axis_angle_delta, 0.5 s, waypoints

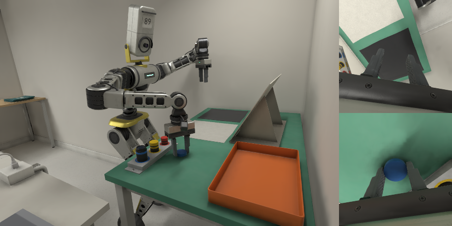R 438 -354 20, 0 0 -100, -67 -74 0, 42. L 400 140 251, 0 0 -100, -71 71 0, 45. Base. Camera 718 -999 366, -43 87 -25, 90 43 -7

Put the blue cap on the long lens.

right position: -3.9 -3.5 7.5; gripper: 3.2
left position: 0.0 0.0 0.0
